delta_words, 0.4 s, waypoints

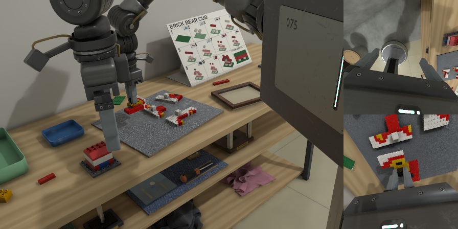R -185 494 1068, 0 100 0, 62 0 -78, 15. L -126 263 473, 0 100 0, -24 0 97, 110. Base. Camera 594, -4 47 88, 100 8 0

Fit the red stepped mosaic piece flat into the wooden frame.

R right 125 down 1 away 38 cw 30 close 14 L away 1 tipaway 0 B500500500
